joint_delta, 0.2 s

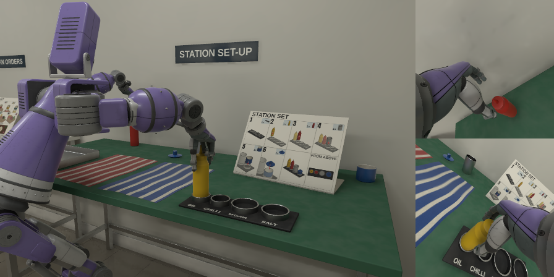R joints 118 125 -87 119 107 -56 -26, 302 -483 132, 0 0 -100, 97 26 0, 69, tips 15 5 124, 24 88 125, 6 89 125, -10 40 67. L joints 118 56 -64 70 64 -78 25, 646 423 228, 0 0 -100, -97 -26 0, 78, tips 15 -1 125, 23 -93 125, 6 -93 125, -10 -40 66. Torso joints 376. Base. Camera -369 -1133 402, 72 67 -19, 68 -73 0

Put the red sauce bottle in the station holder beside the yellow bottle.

R509498543497511456515501t500500500i500500500m500500500r500500500 L476516498528496516522495t500498500i500503500m500502500r500500500 T499
